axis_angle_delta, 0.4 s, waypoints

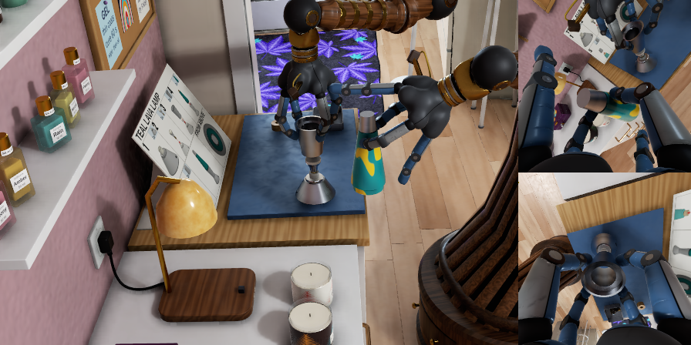R 638 117 204, 0 0 -100, 33 -95 0, 66, tips 0 -44 178, 41 0 178, 0 41 178, -44 0 178. L 552 336 287, 73 -38 -57, -46 -89 0, 37, tips 0 26 178, 123 0 175, 0 -30 178, -123 0 175. Base. Camera 887 1554 993, -7 -85 -53, -98 14 -10

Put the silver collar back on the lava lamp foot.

right position: -0.1 0.0 -3.1; gripper: 5.1; thumb: 0.0 1.0 -0.3; index: -1.4 0.0 -0.5; middle: 0.0 -1.4 -0.5; ring: 1.4 0.0 -0.4
left position: 0.0 0.0 0.1; rotation: 0.57 -0.82 0.06 0.1; gripper: 2.2; thumb: -0.1 -2.3 -1.3; index: 0.6 0.0 -0.5; middle: 0.2 3.4 -2.0; ring: -0.6 0.0 -0.5
base: 0.0 0.0 0.0
